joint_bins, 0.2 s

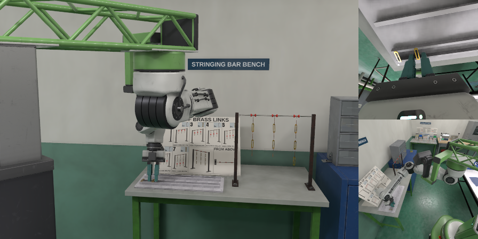R joints -18 89 -112 84 105 -75 -121, 662 425 853, -20 -16 -97, 63 -78 0, 18. Torso joints 427. Base. Camera -325 -743 1337, 69 71 -14, 71 -70 0

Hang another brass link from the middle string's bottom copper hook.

128 128 128 128 128 128 128 1 128 128 128 128
